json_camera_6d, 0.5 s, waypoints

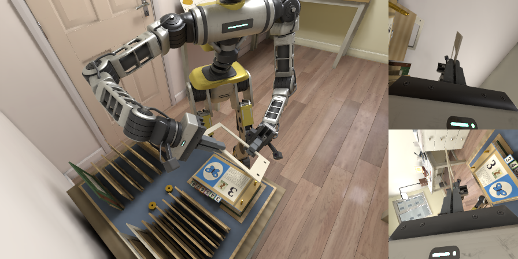R 65 46 525, 88 27 39, -45 74 50, 3. L 170 60 599, -50 26 -83, 45 -74 -50, 2. Base. Camera 642, -7 -70 -71
{"right": {"position": [0.065, 0.046, 0.525], "rotation": [0.153, 0.614, -0.774, -0.446, 0.742, 0.500], "gripper": 0.003}, "left": {"position": [0.170, 0.060, 0.599], "rotation": [0.740, 0.623, -0.255, 0.449, -0.739, -0.503], "gripper": 0.002}, "base": [0.000, 0.000, 0.000]}

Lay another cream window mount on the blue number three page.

{"right": {"position": [0.064, 0.046, 0.525], "rotation": [0.153, 0.614, -0.774, -0.446, 0.742, 0.500], "gripper": 0.024}, "left": {"position": [0.170, 0.060, 0.599], "rotation": [0.740, 0.623, -0.255, 0.449, -0.739, -0.503], "gripper": 0.000}, "base": [0.000, 0.000, 0.000]}
